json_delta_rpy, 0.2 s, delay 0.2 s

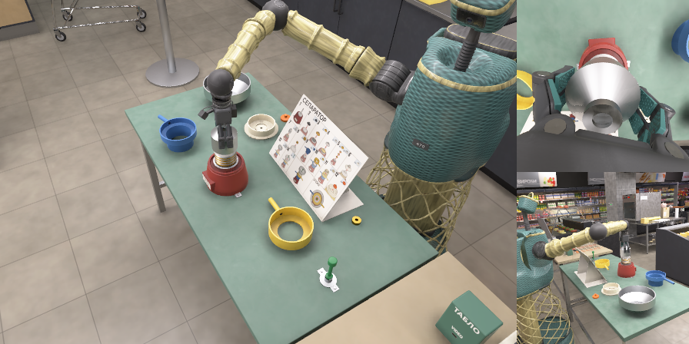R 653 -563 233, 0 0 -100, -64 -77 0, 94. Base. Camera 1439 263 1192, -54 -45 -71, -65 76 0

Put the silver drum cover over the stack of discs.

{"arm": {"position": {"x": -0.1, "y": -0.3, "z": -25.1}, "grip": 0.75}}
